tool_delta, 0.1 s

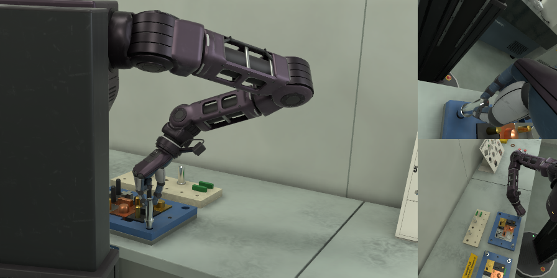R -120 454 1192, 0 100 0, -87 -1 -50, 5, tips 14 26 105, 13 50 105, 6 38 53, -9 36 47, -18 35 43. Base. Camera 1371, 1 25 97, 100 -3 0

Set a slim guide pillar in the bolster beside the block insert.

R501500505500500500495t501512497i502489496m500500500r500499500l500500500 B500500500
